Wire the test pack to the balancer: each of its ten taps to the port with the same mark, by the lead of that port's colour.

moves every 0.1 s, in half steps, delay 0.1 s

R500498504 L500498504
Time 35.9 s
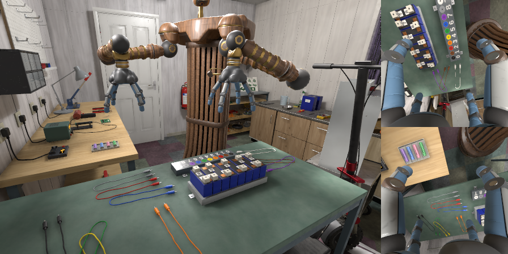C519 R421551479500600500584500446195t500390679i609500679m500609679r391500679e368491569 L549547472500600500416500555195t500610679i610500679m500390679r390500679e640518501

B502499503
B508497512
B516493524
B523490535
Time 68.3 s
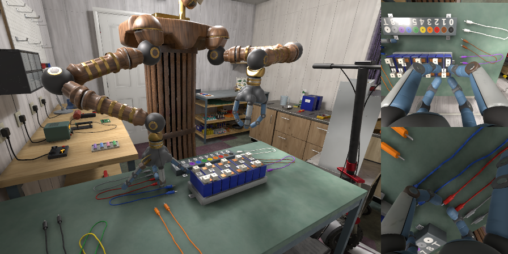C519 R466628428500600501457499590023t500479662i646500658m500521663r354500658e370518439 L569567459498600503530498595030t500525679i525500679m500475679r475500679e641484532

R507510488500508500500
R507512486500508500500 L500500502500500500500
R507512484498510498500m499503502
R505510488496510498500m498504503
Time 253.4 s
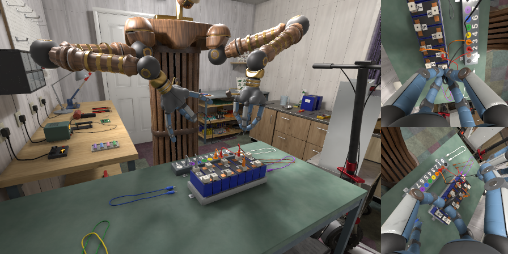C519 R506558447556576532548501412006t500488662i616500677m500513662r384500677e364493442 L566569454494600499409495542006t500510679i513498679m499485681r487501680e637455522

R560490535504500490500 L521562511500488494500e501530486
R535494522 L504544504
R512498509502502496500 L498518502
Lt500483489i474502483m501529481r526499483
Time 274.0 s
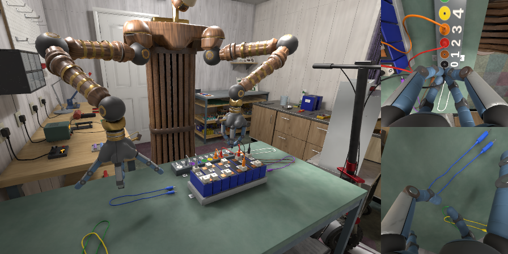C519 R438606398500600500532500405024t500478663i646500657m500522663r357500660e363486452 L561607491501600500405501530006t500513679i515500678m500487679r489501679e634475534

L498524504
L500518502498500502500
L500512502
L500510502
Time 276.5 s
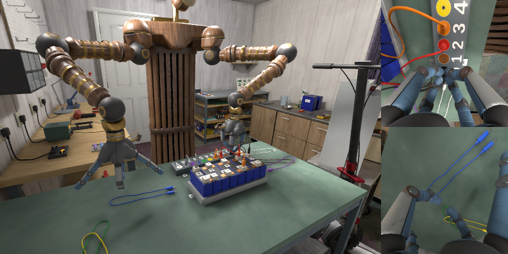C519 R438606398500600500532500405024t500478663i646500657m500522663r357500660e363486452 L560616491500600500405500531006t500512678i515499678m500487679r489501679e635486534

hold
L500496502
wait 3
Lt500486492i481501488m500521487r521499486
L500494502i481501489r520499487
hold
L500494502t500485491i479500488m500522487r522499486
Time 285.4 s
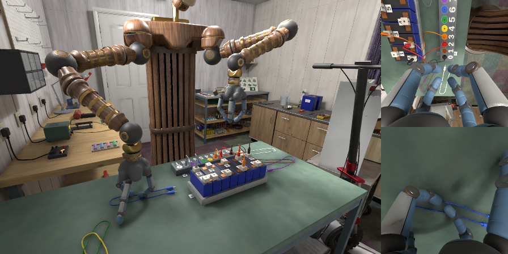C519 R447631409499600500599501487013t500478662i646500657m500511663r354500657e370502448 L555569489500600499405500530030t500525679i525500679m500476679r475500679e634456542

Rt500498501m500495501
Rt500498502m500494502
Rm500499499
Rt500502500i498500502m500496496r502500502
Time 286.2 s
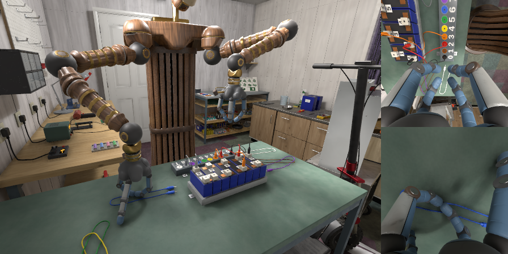C519 R447632409500600500599500487000t500482659i641500661m500498657r359500662e370502448 L555569488500600499405500530030t500525679i525500679m500476679r475500679e634456542

Ri492500506m500492495r508500506
Ri492500506r508500506
Rt500505497i492500506r508500506
Ri492500506m500492494r508500505
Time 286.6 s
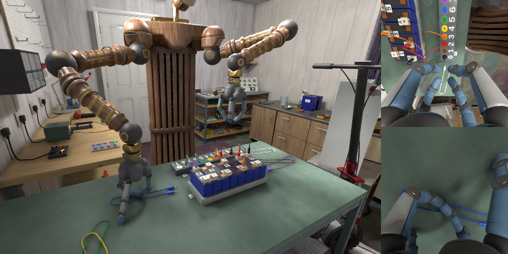C519 R447632409500600500599500487000t500483660i637500665m500497658r363500665e370502448 L555569489500600499405500530030t500525679i525500679m500476679r475500679e634456542

Rr508500505
Rt500506496i492500505m500492494r508500505
R498498502i492500506r508500505
R498482502m500492494r508500505e504488496
R500476502t500505497i492500505m500495494r508500505e502480496
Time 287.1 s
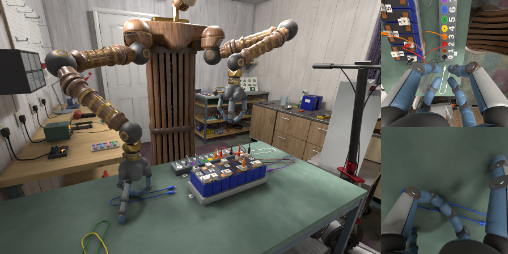C519 R447631409500600500599500487000t500483660i634500668m500497658r367500668e370502449 L555569489500600499405500530030t500525679i525500679m500476679r475500679e634456542

R500484504t500501499i492500505m500501498r508500505e502492498
Rt500497502m500507503r508500505
Rt500499503i519500485m500510505r481500486
R500498502t500500503m500508505
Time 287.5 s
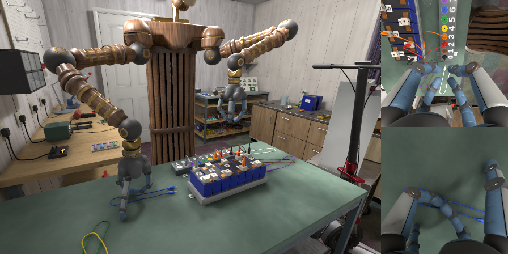C519 R447628409500600500599500487000t500481661i625500673m500501659r377500674e369499448 L555569489500600499405500530030t500525679i525500679m500476679r475500679e634456542

Rt500502501
Rt500504500m500501501
R500496502i503500498m500508500
R500476502t500497500m500514500
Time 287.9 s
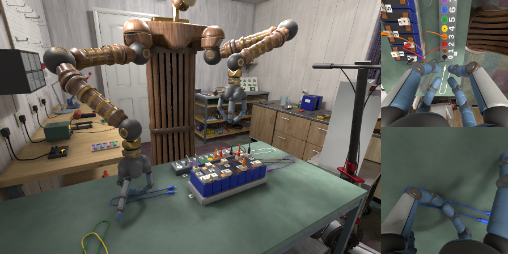C519 R447628409500600500599500487003t500484663i645500658m500507663r355500658e369499448 L555569488500600499405500530030t500525679i525500679m500476679r475500679e634456542

R500452502t500494500m500514500
R496446498500512500500
R492454492500528500500e494478502
R485462485500544500500e494480502
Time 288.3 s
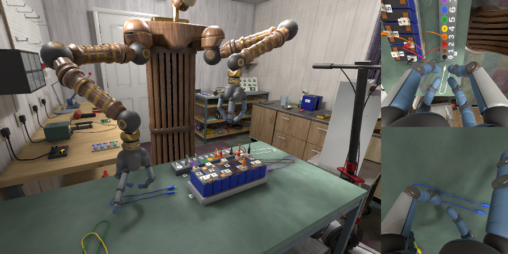C519 R446619409500600500598500480022t500479663i646500657m500521662r355500658e367494449 L555569489500600499405500530030t500525679i525500679m500476679r475500679e634456542

R485468481500558500500e492492504
R483474481500566500500e490498506
R481472477500568500500e496494502
R479474477500566500500e496496502
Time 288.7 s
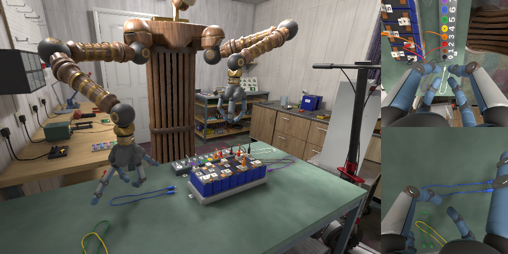C519 R443612404500600500579500439023t500478663i646500657m500521663r355500658e365491451 L555569488500600499405500530030t500525679i525500679m500476679r475500679e634455542

R481474481500564500500e496498502
R485478485500552500500e494496504
R489486488500538500500
R494492494500520500500
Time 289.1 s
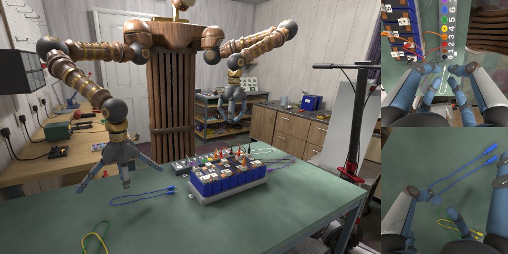C519 R439607399500600500545500411023t500478663i646500657m500521663r355500658e362489452 L555569488500600499405500530030t500525679i525500679m500476679r475500679e634456542

R500496500500506500500
hold
hold
hold
hold
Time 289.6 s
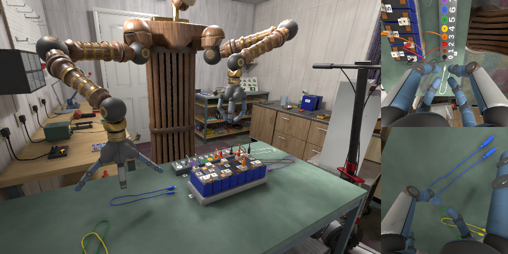C519 R439607399500600500540500408023t500478663i646500657m500521663r355500658e362489452 L555569488500600499405500530030t500525679i525500679m500476679r475500679e634456542

R500528502498500500500
R500558502e516538491
R500570502e518544491
R500566502e520546491
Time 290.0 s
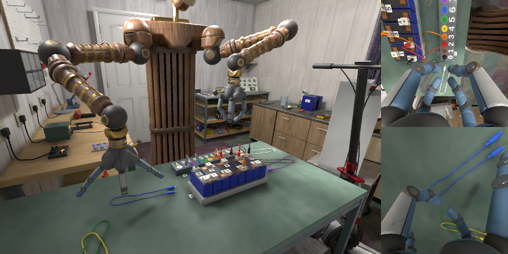C519 R439615398500600500540500408023t500478663i646500657m500521663r355500657e363493452 L555569489500600499405500530030t500525679i525500679m500476679r475500679e634456542

R500556504
R500544502
R500534502
R500526504
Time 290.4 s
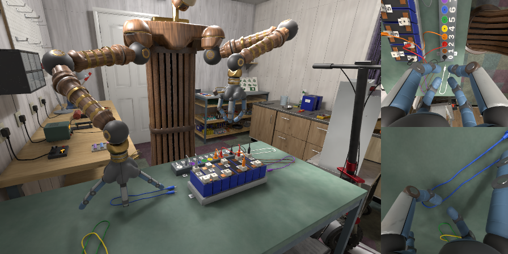C519 R439628398500600500540500408023t500478663i646500657m500521663r355500657e366501451 L555569488500600499405500530030t500525679i525500679m500476679r475500679e634456542

R500518504
R500514502
hold
R502500502
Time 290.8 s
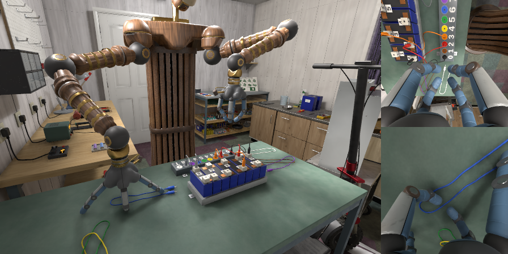C519 R439632398500600500540500408023t500479662i646500657m500521662r355500657e367505451 L555569488500600499405500530030t500525679i525500679m500476679r475500679e634456542

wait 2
Rt500502501m500498501
Rt500504501m500496501
R500500502
Rt500505500m500495500
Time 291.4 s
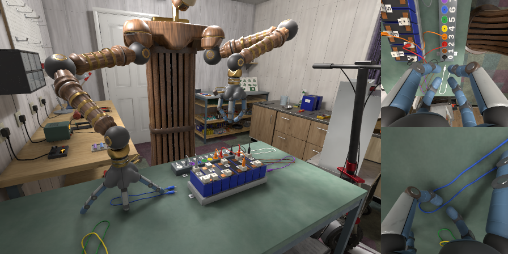C519 R439632398500600500540500408018t500482663i646500657m500519663r355500657e367505451 L555569489500600499405500530030t500525679i525500679m500476679r475500679e634456542

Rt500505500m500495500 L500498502
Rt500505500m500495500
Rt500505500m500495500
Rt500504500m500496500
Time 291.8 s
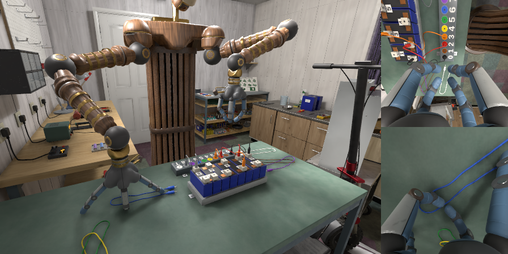C519 R439632398500600500540500408006t500488662i646500657m500513662r355500657e367505451 L555569488500600499405500530030t500525679i525500679m500476679r475500679e634456542

Rt500504501m500496501
Rt500504501m500496501
Rm500496501
Rt500503497i499500501m500494496r502500502
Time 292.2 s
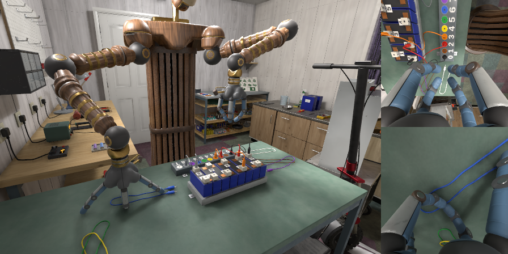C519 R439632398500600500540500408000t500492663i646500657m500509663r355500657e367505451 L555569488500600499405500530030t500525679i525500679m500476679r475500679e634456542

Rt500507494i495500504m500488491r504500504
Rt500511491i491500508m500483486r508500506
Rm500484487r508500506
Ri492500506r508500506
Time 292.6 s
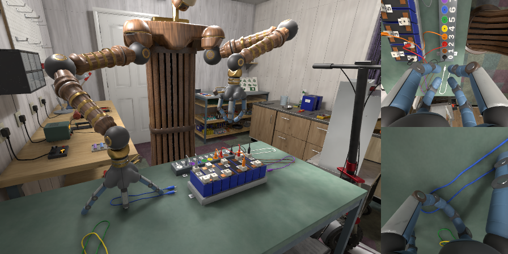C519 R439632398500600500540500408000t500493663i641500662m500508663r360500662e367505451 L555569488500600499405500530030t500525679i525500679m500476679r475500679e634456542

Ri492500506r508500506
Ri492500506r508500505
Ri492500506r508500505
R500498502r508500505
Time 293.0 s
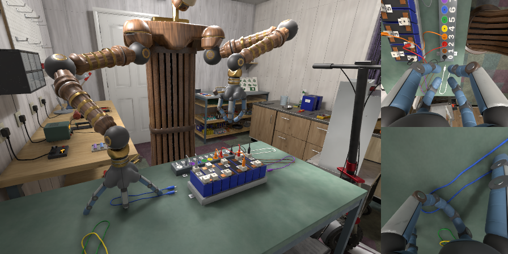C519 R439631398500600500540500408000t500493663i637500665m500508663r364500665e367505451 L555569489500600499405500530030t500525679i525500679m500476679r475500679e634456542

R500484504i492500506r508500505e506488494
R500468504r508500505
R500456502r508500505
R500454502r507500504
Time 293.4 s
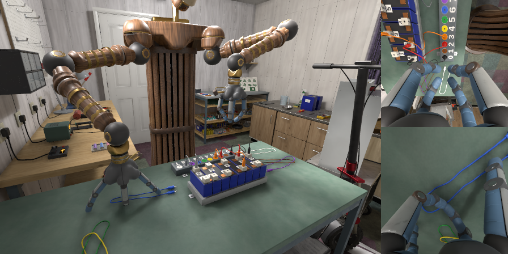C519 R439627399500600500540500408000t500493663i630500670m500508663r372500670e366502451 L555569488500600499405500530030t500525679i525500679m500476679r475500679e634456542

R498454502r507500504
R500454502r507500504e498470498
R500454502r506500503
R500456502r505500503
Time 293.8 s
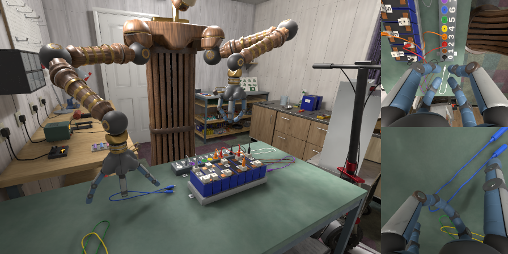C519 R439617398500600499540499408000t500493663i629500671m500508663r381500675e364496451 L555569489500600499405500530030t500525679i525500679m500476679r475500679e634456542

R500452504500502500500
R502444504500508500500
R500432502500514500500e496460502 Le500506496
R500420502500518500500e498448502
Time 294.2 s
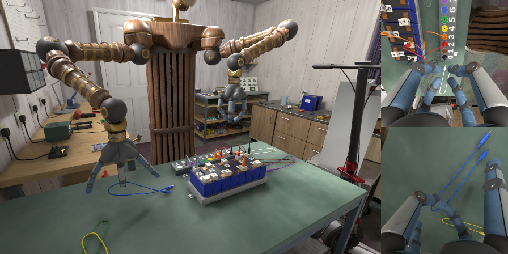C519 R439606399500600499536499407000t500493663i629500671m500508663r384500677e362489452 L555569488500600499405500530030t500525679i525500679m500476679r475500679e634456542

R502412502500520500500e494450506
R502414504502522500500e496456506
R514418503502524500500e510458498
R530424501500524500500e520462491
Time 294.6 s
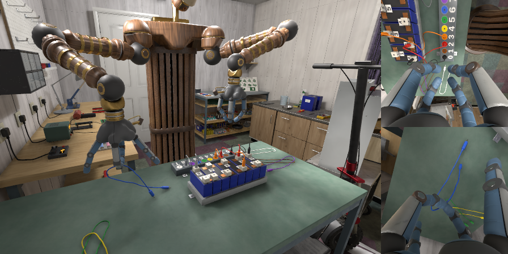C519 R439587399500600499520499402000t500493663i629500671m500508663r384500677e359477455 L555569488500600499405500530030t500525679i525500679m500476679r475500679e634456542

R556444499500524500500e537474478
R574468501502524500500e554490465
R584486498500522500500e560504461
R578500498500522500500e560510463
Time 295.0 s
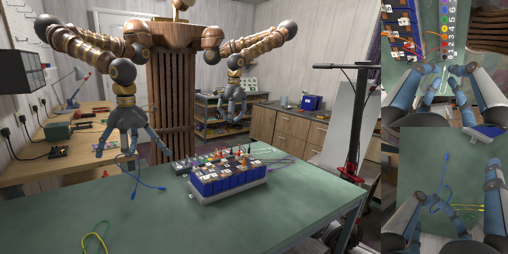C519 R452577399500600500502500400000t500493663i629500671m500508663r384500677e366471451 L555569488500600499405500530030t500525679i525500679m500476679r475500679e634456542

R548520502500516500500e541520474
R516536505500508500500e521526485
R492546504e504530494
R478548505e492530500
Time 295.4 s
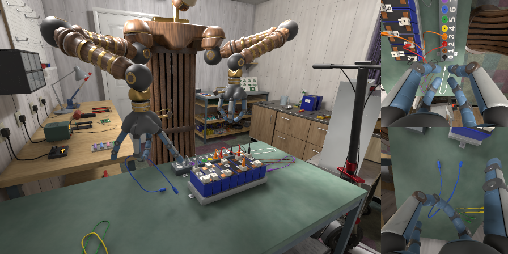C519 R461582399499600500491500400000t500493663i629500671m500508663r384500677e375473446 L555569488500600499405500530030t500525679i525500679m500476679r475500679e634456542

R474546505
R476546505
R476546505
R476546505
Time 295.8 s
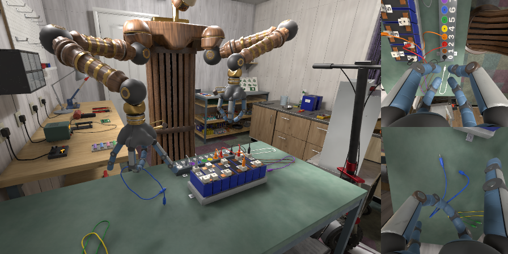C519 R456593399500600500492500400000t500493663i629500671m500508663r384500677e372480446 L555569488500600499405500530030t500525679i525500679m500476679r475500679e634456542

R474546505e494528502
R474546505e494526502
R476544503e492528504
R476546505e496532502
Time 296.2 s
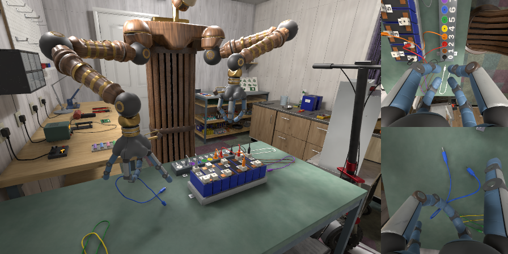C519 R450604400500600500492500400000t500493663i629500671m500508663r384500677e370486448 L555569488500600499405500530030t500525679i525500679m500476679r475500679e634456542

R476546505e494532504
R476544505e492530506
R476544505e496530504
R476546505e496528504
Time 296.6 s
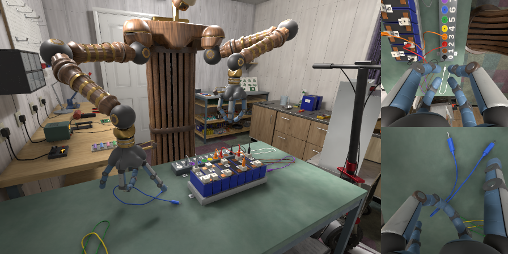C519 R445615400500600500492500400000t500493663i629500671m500508663r384500677e368492449 L555569488500600499405500530030t500525679i525500679m500476679r475500679e634456542

R476546505e494530506
R476544503e498528504
R478542505
R482532503
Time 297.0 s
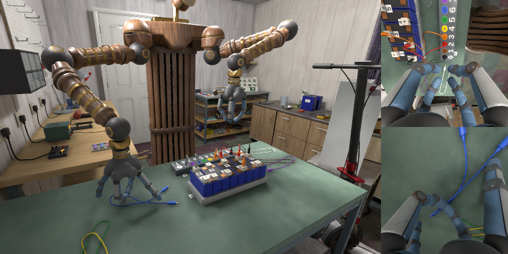C519 R439625400500600500492500400000t500493663i629500671m500508663r384500677e366498450 L555569488500600499405500530030t500525679i525500679m500476679r475500679e634456542

R490518502
hold
hold
hold
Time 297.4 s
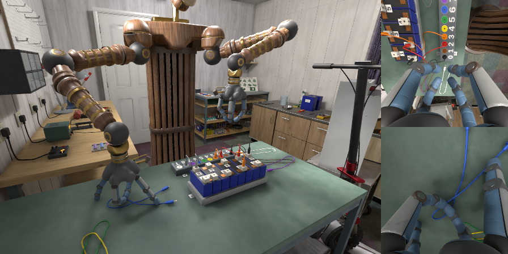C519 R437629400499600500492500400000t500493663i629500671m500508663r384500677e366501451 L555569489500600499405500530030t500525679i525500679m500476679r475500679e634456542

hold
Rt500508492i501500499m500486488r498500499
Rt500500496i505500496m500496493r489500494
Rt500490499i514500489m500508498r475500485
